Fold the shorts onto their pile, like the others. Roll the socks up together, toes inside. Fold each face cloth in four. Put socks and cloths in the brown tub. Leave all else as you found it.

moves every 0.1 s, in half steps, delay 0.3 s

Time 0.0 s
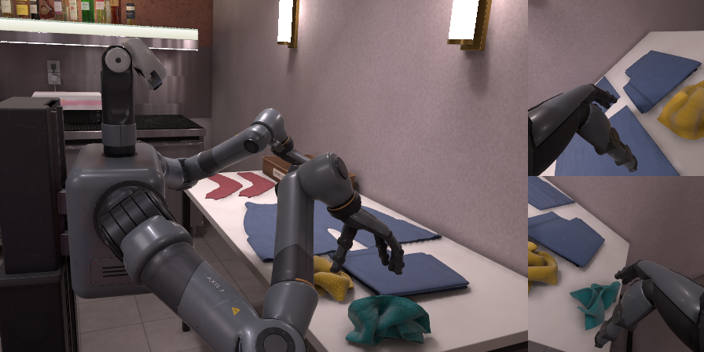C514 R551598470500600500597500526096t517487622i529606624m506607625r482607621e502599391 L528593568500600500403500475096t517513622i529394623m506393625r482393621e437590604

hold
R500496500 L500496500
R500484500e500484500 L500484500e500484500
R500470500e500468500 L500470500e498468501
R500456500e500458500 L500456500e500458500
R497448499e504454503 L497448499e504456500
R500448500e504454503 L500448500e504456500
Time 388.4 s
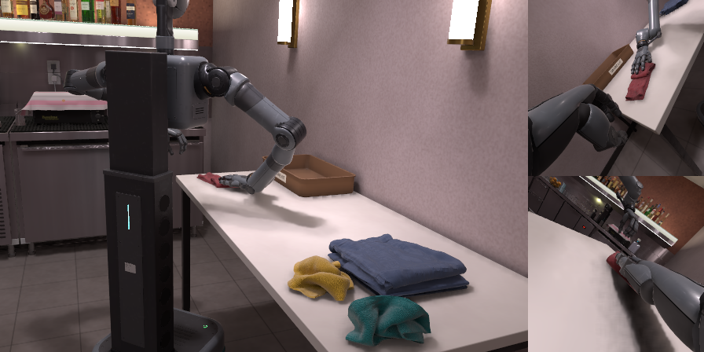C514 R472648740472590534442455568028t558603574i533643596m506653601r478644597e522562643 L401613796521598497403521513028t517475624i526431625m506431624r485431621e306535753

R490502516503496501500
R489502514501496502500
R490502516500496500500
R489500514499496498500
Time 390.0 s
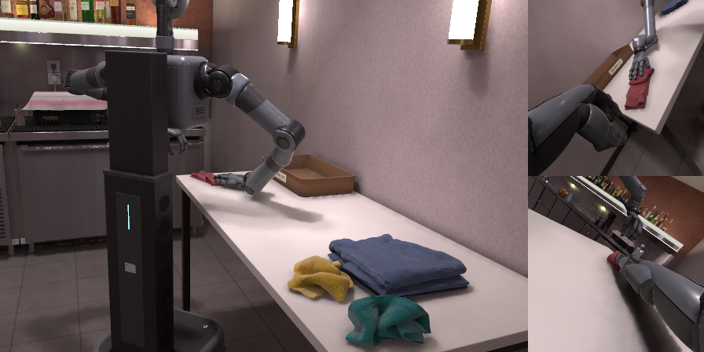C514 R466649748468588534438453563029t558603574i533643596m506653601r478644597e522565653 L401613796521598497403521513028t517475624i526431625m506431624r485431621e306535753

hold
R500500500i500499500
hold
R500500500i500500499
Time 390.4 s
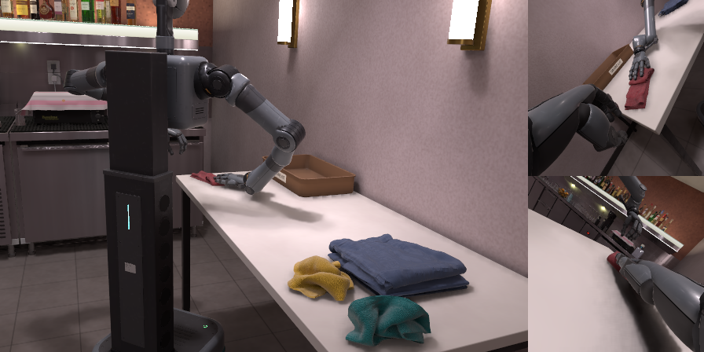C514 R466649748467588534438453563028t558603574i533642597m506653601r478644597e522565653 L401613796521598497403521513028t517475624i526431625m506431624r485431621e306535753

R500492500496502497500i500500498
R500482500494502496500i501504492
R498476501493502495500i501505491
R497476499495502494500i500503494
R501476497494502492500i500501500
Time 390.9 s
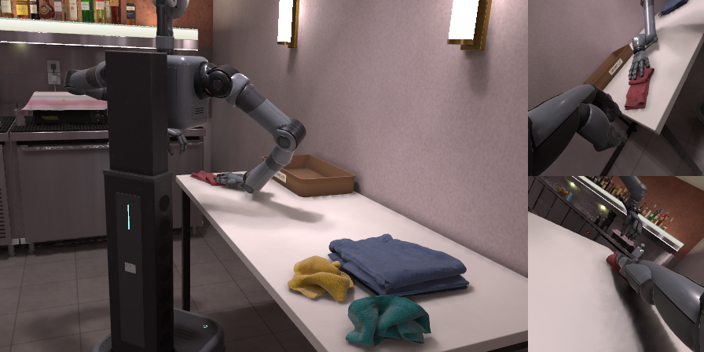C514 R466648748469589533439454564027t558603574i533639601m506653601r478644597e523564653 L401613796521598497403521513028t517475624i526431625m506431624r485431621e306535753

R504474496491502491500i500501501
R508474489489502492500i500499503
R512474485489502492500
R513476482488502490500
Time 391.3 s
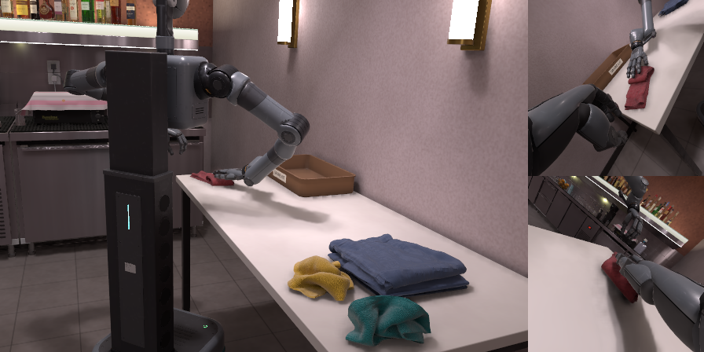C514 R467642748474592529437461567029t558603574i534644594m506653601r478644597e526560653 L401613796521598497403521513028t517475624i526431625m506431624r485431621e306535753

R515480481488502490500
R516484478488502490500
R516488478488502490500
R515490477487504488500
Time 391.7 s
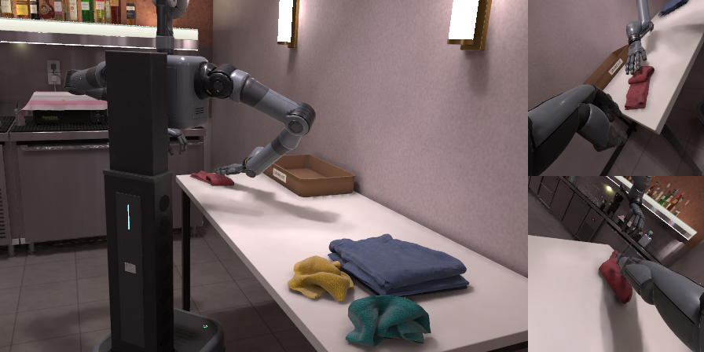C514 R469637744481596521436471571029t558603574i533643597m506653601r478644597e531551654 L401613796521598497403521513028t517475624i526431625m506431624r485431621e306535753

R515492477488504490500
R510496484493502495500
hold
hold
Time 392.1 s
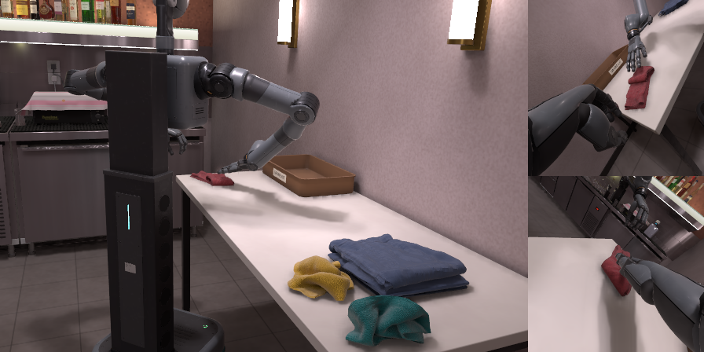C514 R473635739489599513436483575028t558603574i533643597m506653602r478644597e534542655 L401613796521598497403521513028t517475624i526431625m506431624r485431621e306535753

hold
R491508496500502500500
R482516491500504500500
R481520489501506502500
R485518492501506502500
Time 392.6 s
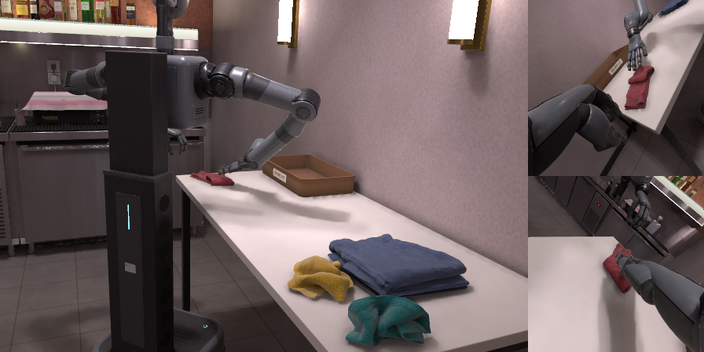C514 R474635738491599511436486576028t558603574i533643597m506653602r478644597e535539655 L401613796521598497403521513028t517475624i526431625m506431624r485431621e306535753

R491516496
R493516499502502499500
R494516501503502501500
R495514503
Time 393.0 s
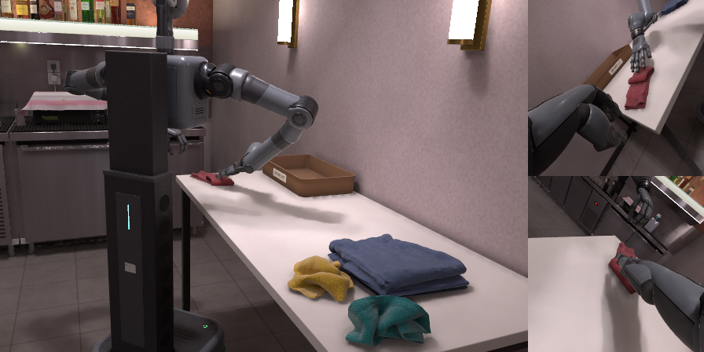C514 R471638736490599512440485578028t558603574i533643597m506653602r478644597e532545652 L401613796521598497403521513028t517475624i526431625m506431624r485431621e306535753

R497512504501502502500
R496512504
R497508504500502500500
hold
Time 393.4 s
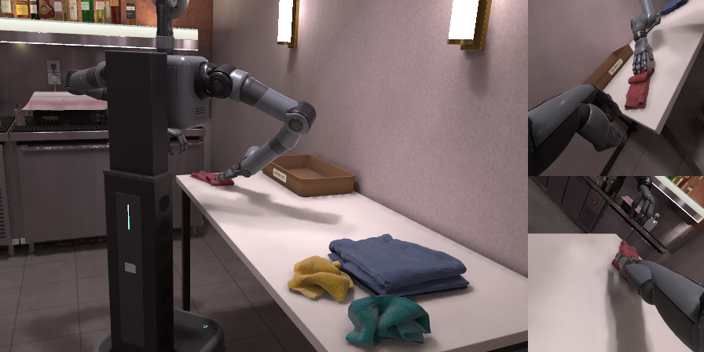C514 R469641736490599513441484579028t558603574i533643597m506653602r478644597e531550650 L401613796521598497403521513028t517475624i526431625m506431624r485431621e306535753

hold
hold
R500502500500500500500
hold
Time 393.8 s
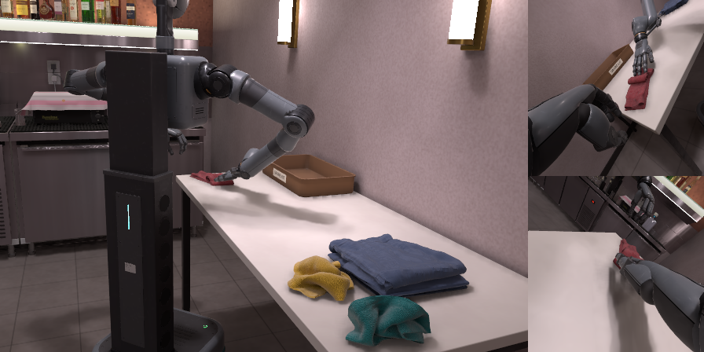C514 R469643737490599513442483579029t558603574i533643597m506653601r478644597e529552650 L401613796521598497403521513028t517475624i526431625m506431624r485431621e306535753

hold
hold
R503502496
R506502490
R509502487500502500500m500499501
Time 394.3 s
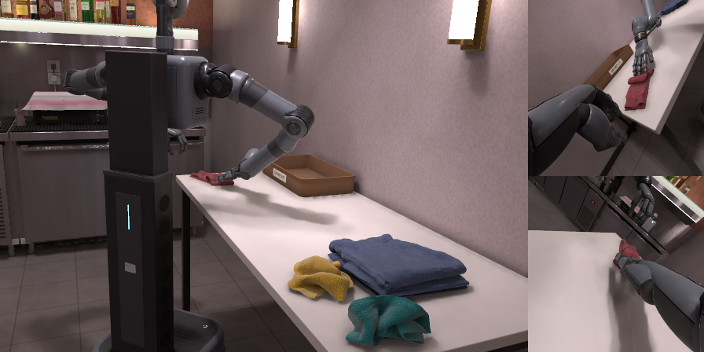C514 R469643737489598514442483579029t558603574i533643597m506653601r478644597e529552650 L401613796521598497403521513028t517475624i526431625m506431624r485431621e306535753

R510502484502502499500
R512500483m500499502
R513498482500502500500
R516500478500504500500m500498502
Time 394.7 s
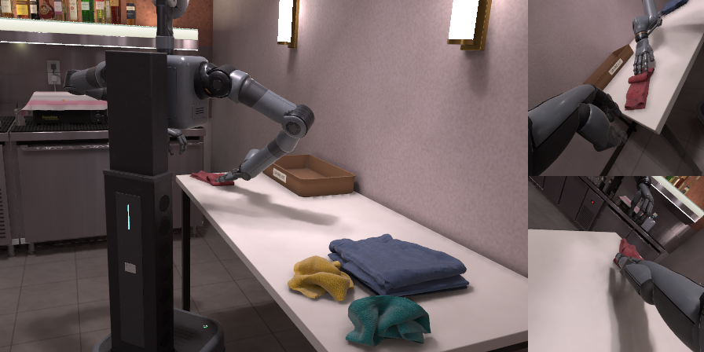C514 R470644735489598514442482580029t558603574i533643597m506653601r478644597e529552648 L401613796521598497403521513028t517475624i526431625m506431624r485431621e306535753

R519502475
R520502470499502498500
R522504469499504498500
R523504466500504500500
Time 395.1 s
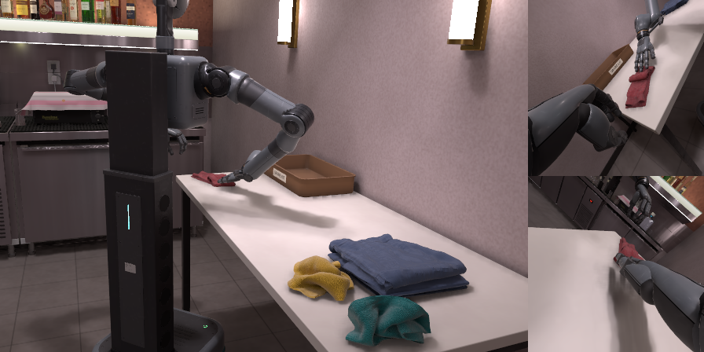C514 R473643730490598515444482581028t558603574i533643597m506653602r478644597e528550642 L401614796521598497403521513028t517475624i526431625m506431624r485431621e306535753

R527504464500504500500m500499501
R527500464
R527496464497504499500
R527494464
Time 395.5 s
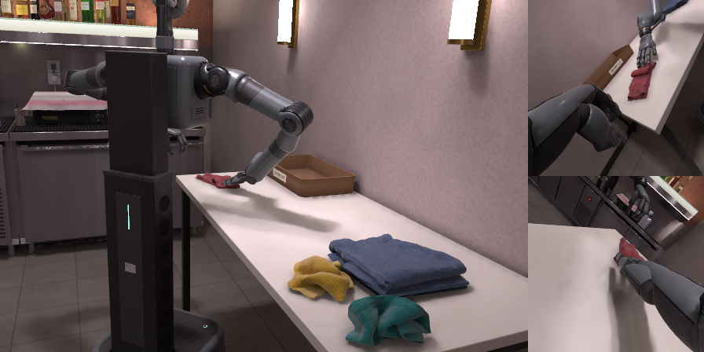C514 R478644723490598515446482582029t558603574i533643597m506653601r478644597e526548634 L401613796521598497403521513028t517475624i526431625m506431624r485431621e306535753

R526496462500504500500
R526500462
R528502461500502500500
R528502461500504500500
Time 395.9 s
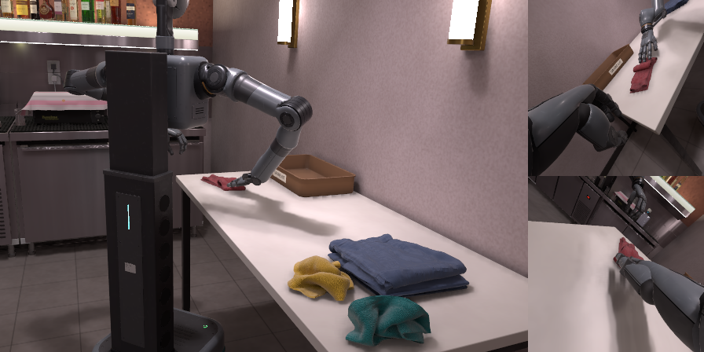C514 R484643715491598515447483583028t558603574i533643597m506653601r478644597e524543627 L401613796521598497403521513028t517475624i526431625m506431624r485431621e306535753

R528504461m500500501
R525504465499504498500
R523504466m500501500
R521504467500504500500
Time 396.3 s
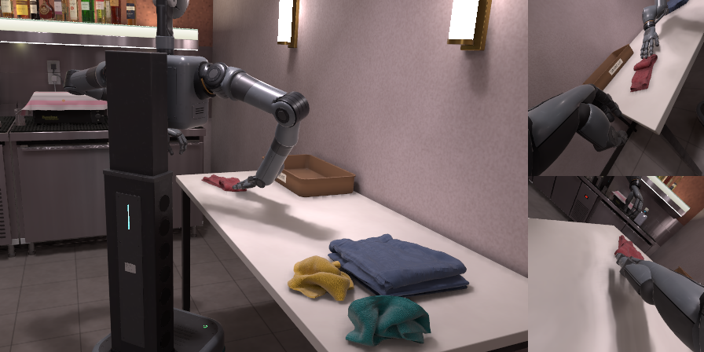C514 R489643708491598516449482584028t558603574i533643597m506652602r478644597e520539620 L401613796521598497403521513028t517475624i526431625m506431624r485431621e306535753

R520504470
R518504473500504500500
R515502477m500500499
R513502478500502500500
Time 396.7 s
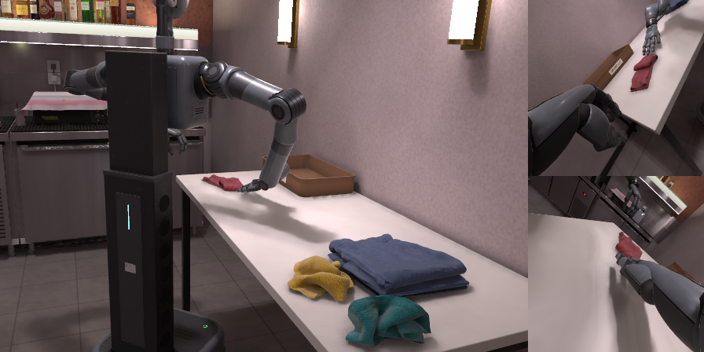C514 R495644699492598516452482586028t558603574i533643597m506653602r478644597e517536615 L401613796521598497403521513028t517475624i526431625m506431624r485431621e306535753

R512504480m500500499
R510504484500504500500m500499500
R508502485m500503496
R505502488m500504495
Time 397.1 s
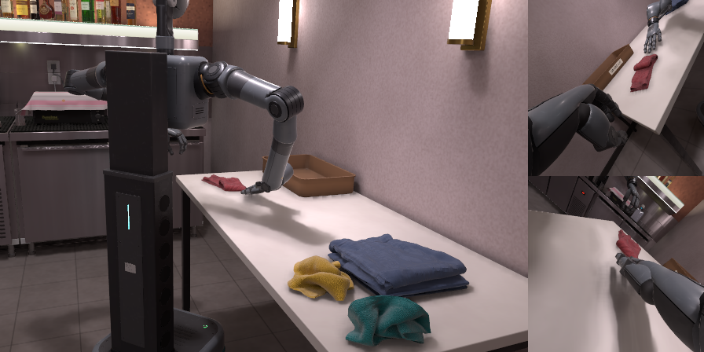C514 R499645694492598516453482587027t558603574i533643597m506650605r478644597e515534612 L401613796521598497403521513028t517475624i526431625m506431624r485431621e306535753

Rm500504494
Rm500504494
Rm500500499
hold
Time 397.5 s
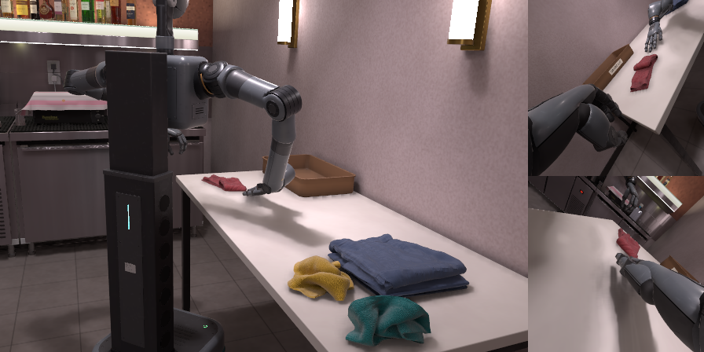C514 R500645692492598516455482587027t558603574i533643597m506650605r478644597e514534610 L401613796521598497403521513028t517475624i526431625m506431624r485431621e306535753

R496478502m500499501
R494450505497498499500m500503496
R486444516496496500500
R479458526497494499500m500504495
R473472540499492498500m500504496
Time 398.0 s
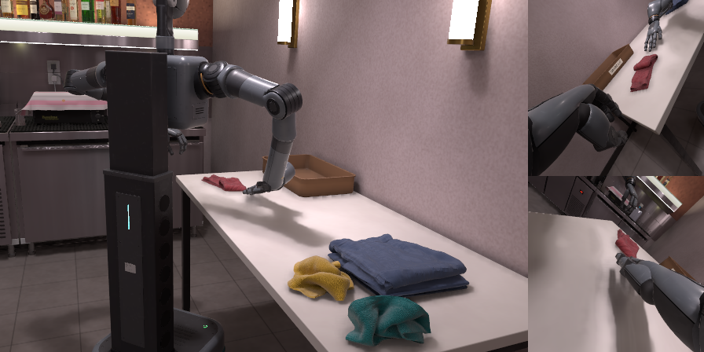C514 R500642692492598516455482587026t558603574i533643597m506648608r478644597e514532610 L401613796521598497403521513028t517475624i526431625m506431624r485431621e306535753

R466480557498492501500
R466488562498492501500
R469494558499492498500m500503496
R470502551499494498500
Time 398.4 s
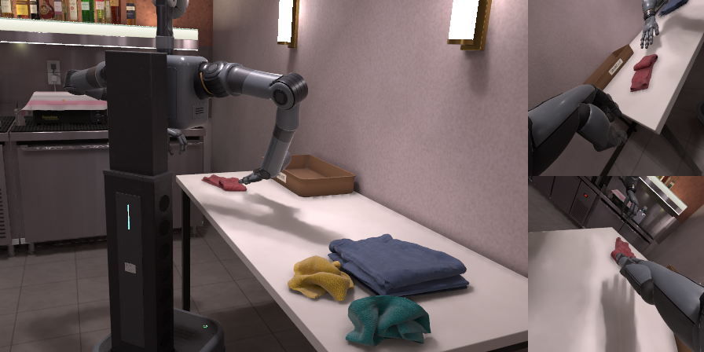C514 R496634697492599514451484586027t558603574i533643597m506649606r478644597e518525614 L401613796521598497403521513028t517475624i526431625m506431624r485431621e306535753

R471508548498494501500
R475510539498494501500m500503496
R482512531499494498500
R488518520
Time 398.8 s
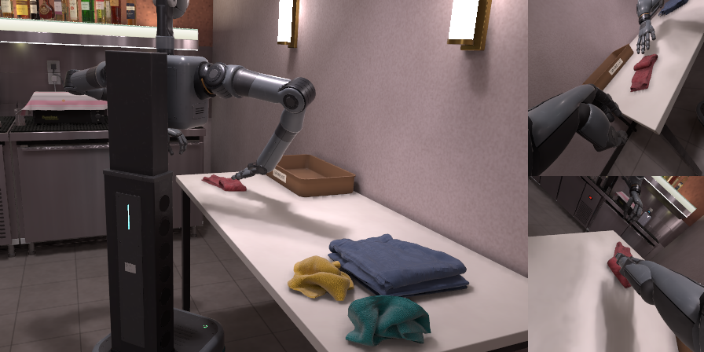C514 R488633710492599512446486583028t558603574i533643597m506651604r478644597e525528624 L401613796521598497403521513028t517475624i526431625m506431624r485431621e306535753

R492522511
R495524503
R496524502m500502497
R497522504m500503496
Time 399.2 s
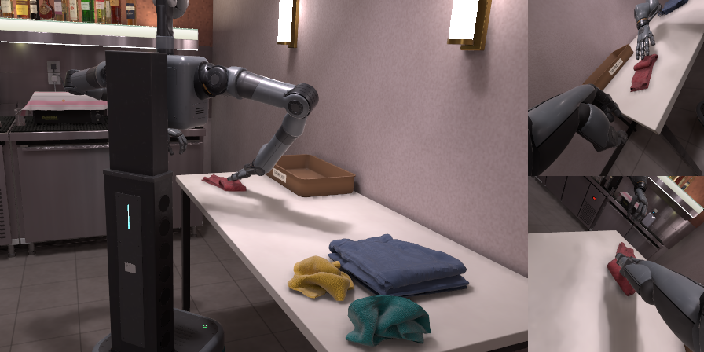C514 R484637717493599510443487581028t558603574i533643597m506651604r478644597e529533632 L401614797521598497403521513028t517475624i526431625m506431624r485431621e306535753

R496516506m500503497
R493510508501498502500m500504495
R492504511501496502500
R492500515503494501500m500501498
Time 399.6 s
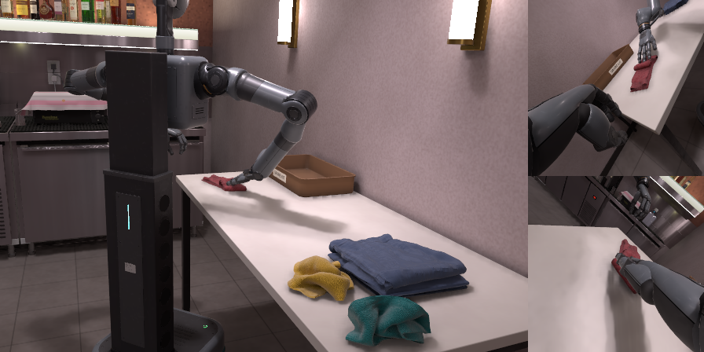C514 R483641718492599511443487581028t558603574i533643597m506651604r478644597e528539633 L401613796521598497403521513028t517475624i526431625m506431624r485431621e306535753

R491498518503494501500m500499500
R492498520504494503500m500498501
R494496519504494503500
R493494517504492503500m500499501
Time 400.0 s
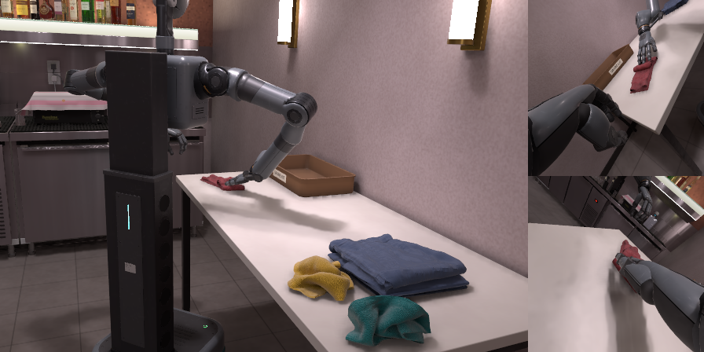C514 R481642720491599512441485579029t558603574i533643597m506655599r478644597e529541636 L401613796521598497403521513028t517475624i526431625m506431624r485431621e306535753

R495494516504492503500m500500501
R495494516502492504500
R493496517502492504500
R492496520504492503500
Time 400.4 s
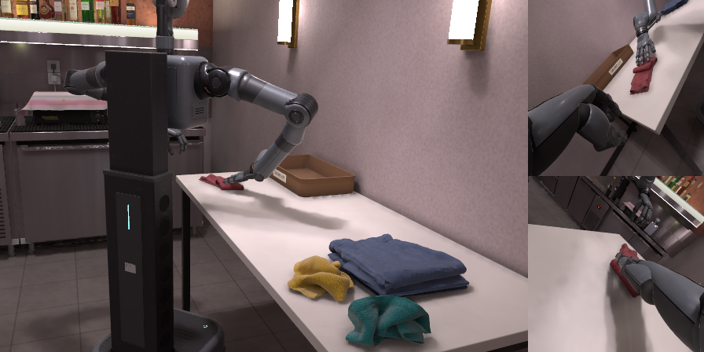C514 R480641724489598514437482576029t558603574i533643597m506653600r478644597e530542640 L401613796521598497403521513028t517475624i526431625m506431624r485431621e306535753

R491498518504494504500
R493498517504494503500
R490500516502494504500
R491502518502494504500
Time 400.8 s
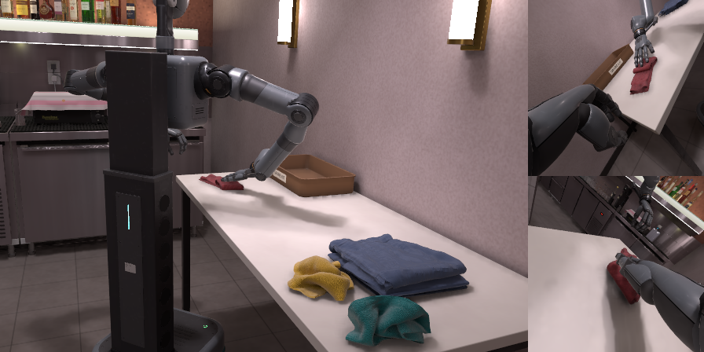C514 R478640729485598516433478571029t558603574i533643597m506653601r478644597e532542645 L401613796521598497403521513028t517475624i526431625m506431624r485431621e306535753

R492506520504494503500
R491506518504494503500
R493504513502494504500
R494492510501496502500
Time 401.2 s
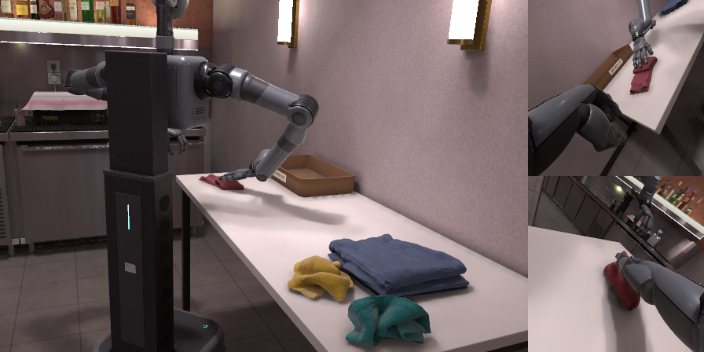C514 R476641732482597517430475567029t558603574i533643597m506653601r478644597e532544649 L401613796521598497403521513028t517475624i526431625m506431624r485431621e306535753

R496480506499498498500
R499474503498502496500
R499474498496504497500
R504476489495506494500
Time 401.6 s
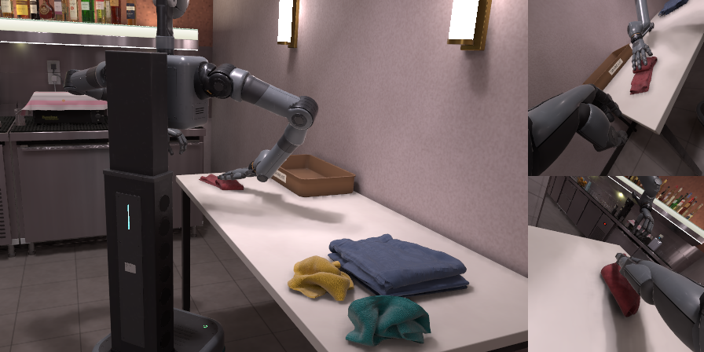C514 R474640735480596518428473564029t558603574i533643597m506653601r478644597e533545652 L401613796521598497403521513028t517475624i526431625m506431624r485431621e306535753

R510478479492510493500
R518482464492512493500
R523484453492512493500
R518490464495508494500
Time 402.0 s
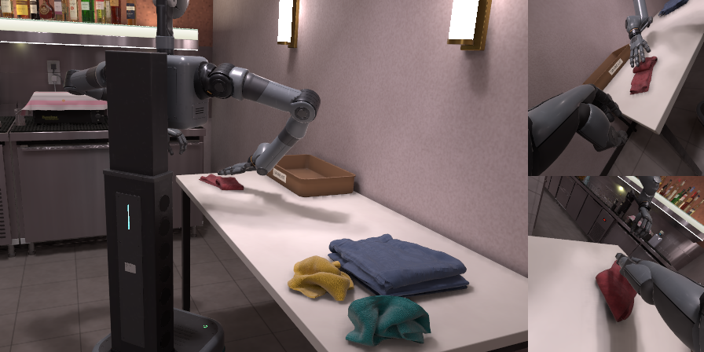C514 R475635734484598515430478568029t558603574i533643597m506653601r478644597e534539653 L401613796521598497403521513028t517475624i526431625m506431624r485431621e306535753

R508496485
hold
hold
R511510486500508500500
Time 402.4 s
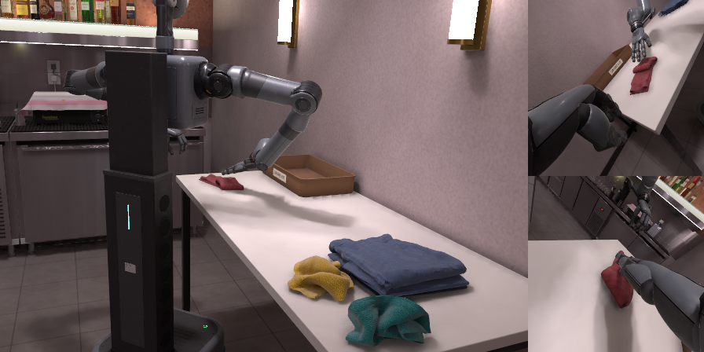C514 R479632726490599511434485574029t558603574i533643597m506653601r478644597e534532646 L401613796521598497403521513028t517475624i526431625m506431624r485431621e306535753

R520520470499514498500
R519524470499514498500
R510524484499510498500
R502526495499506498500
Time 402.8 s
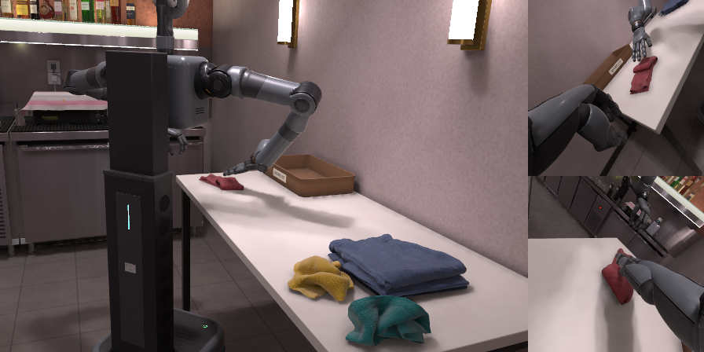C514 R481634724490599511437485576029t558603574i533643597m506653601r478644597e534532643 L401614797521598497403521513028t517475624i526431625m506431624r485431621e306535753

R499526503500504500500
R496520504
R493512504
R492506506
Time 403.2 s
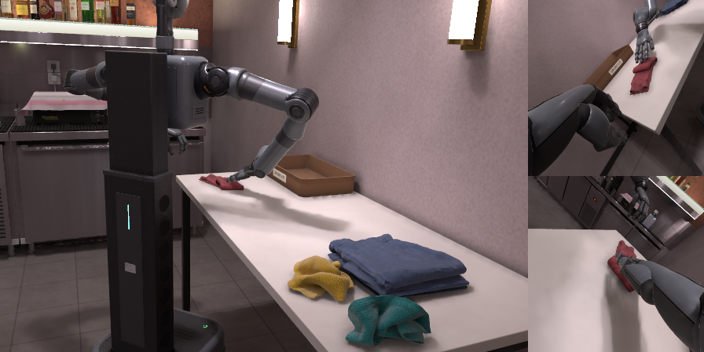C514 R483639721492599511442486580029t558603574i533643597m506653601r478644597e530537637 L401613796521598497403521513028t517475624i526431625m506431624r485431621e306535753

R492502511503498501500
R492498515504496503500
R493498517504496503500
R493500517504494503500
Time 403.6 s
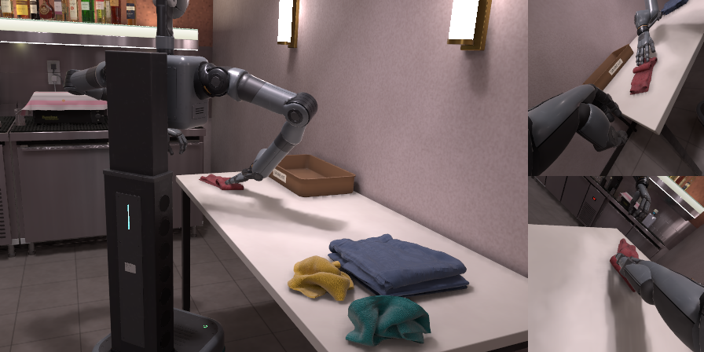C514 R481641722492599512443486581029t558603574i533643597m506653601r478644597e529541637 L401613796521598497403521513028t517475624i526431625m506431624r485431621e306535753

R493500517504492503500
R494498519504492504500
R494498519504492504500
R493500517504492504500
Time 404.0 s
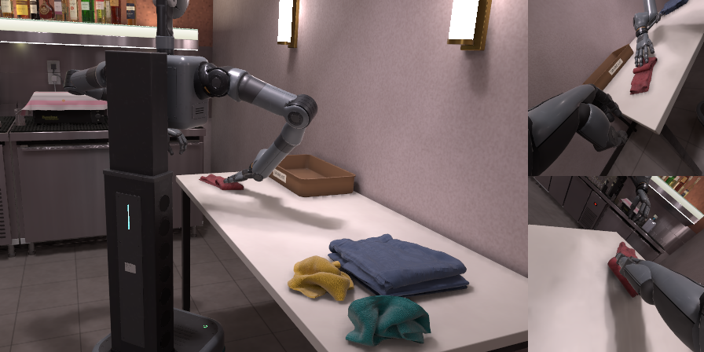C514 R480641725489598514440483578029t558603574i533643597m506653601r478644597e530543640 L401613796521598497403521513028t517475624i526431625m506431624r485431621e306535753

R494502519504492504500
R494504519504492504500
R495504516504492504500
hold
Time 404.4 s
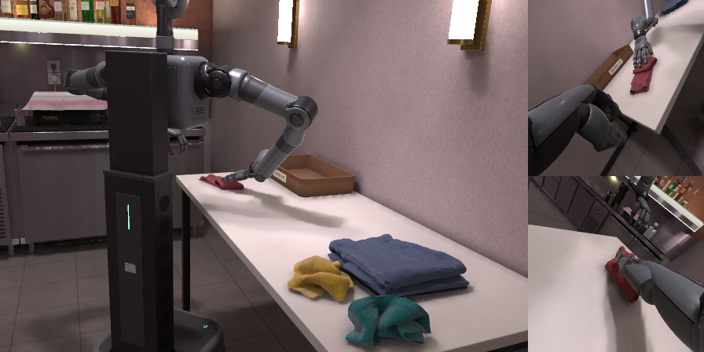C514 R478641730485597517436478573029t558603574i533643597m506653601r478644597e531544644 L401613796521598497403521513028t517475624i526431625m506431624r485431621e306535753

R499500503
hold
hold
R498490501
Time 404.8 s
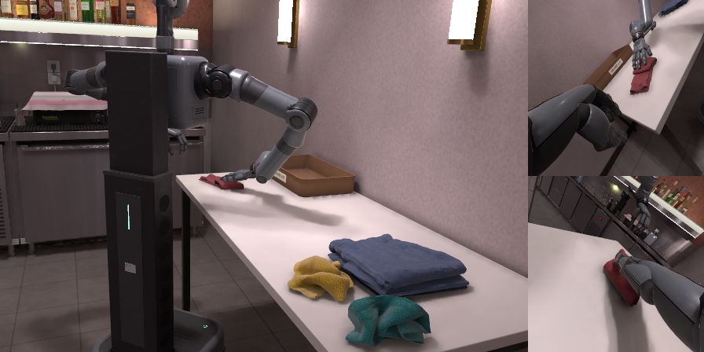C514 R477642733482597518433474570029t558603574i533643597m506653601r478644597e531546647 L401613796521598497403521513028t517475624i526431625m506431624r485431621e306535753

R499476503
R497466504502500499500
R493460508502502499500
R483450520500504500500
R474442533501508502500
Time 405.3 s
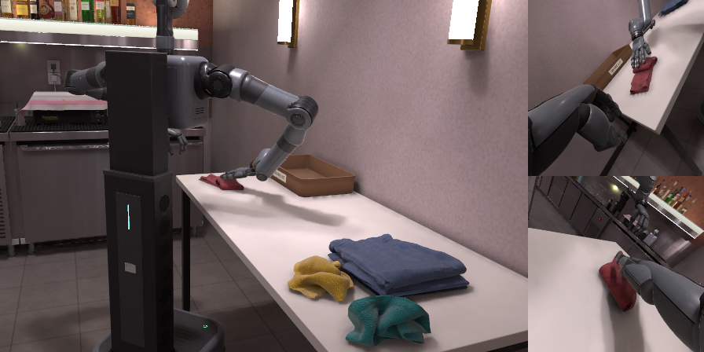C514 R477638733482597518433474570029t558603574i533643597m506653601r478644597e532544647 L401613796521598497403521513028t517475624i526431625m506431624r485431621e306535753

R466440544503510501500
R464442545503510501500
R466448544504512504500
R471460539505512506500
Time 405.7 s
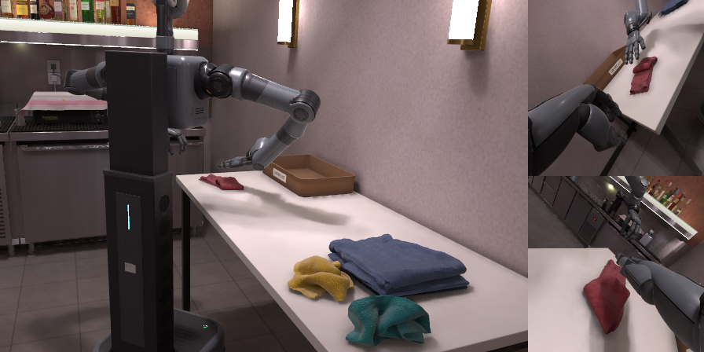C514 R472627739482596520436473572029t558603574i533643597m506653601r478644597e534539648 L401613796521598497403521513028t517475624i526431625m506431624r485431621e306535753

R482478522504508503500
hold
R500498500
R500500500
